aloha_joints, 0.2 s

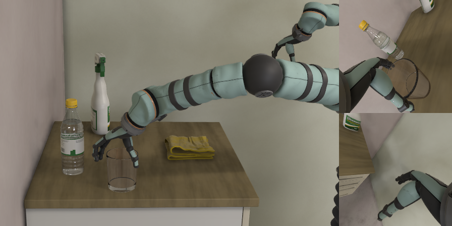R joints 112 40 -75 98 -139 105 -129, 503 12 246, 0 0 -100, 100 0 0, 81, tips 13 -10 103, 18 89 104, 3 90 105. L joints 71 106 -96 73 120 -34 18, 427 704 76, 0 0 -100, -86 -50 0, 81, tips 12 16 100, 18 -92 101, 3 -95 101. Torso joints 256. Camera -689 1369 627, 76 -57 -30, -59 -81 3
[1.236, 1.853, -1.678, 1.270, 2.098, -0.594, 0.318, 1.00, 0.012, 0.016, 0.100, 0.018, -0.092, 0.101, 0.003, -0.095, 0.101, 1.958, 0.694, -1.309, 1.719, -2.425, 1.831, -2.255, 1.00, 0.013, -0.010, 0.103, 0.018, 0.089, 0.104, 0.003, 0.090, 0.105, 0.256]

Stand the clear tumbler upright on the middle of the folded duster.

[1.235, 1.844, -1.678, 1.260, 2.104, -0.593, 0.313, 1.00, 0.013, 0.014, 0.100, 0.018, -0.092, 0.102, 0.004, -0.095, 0.101, 1.958, 0.690, -1.310, 1.711, -2.424, 1.829, -2.258, 1.00, 0.013, -0.010, 0.103, 0.018, 0.089, 0.104, 0.003, 0.090, 0.105, 0.256]
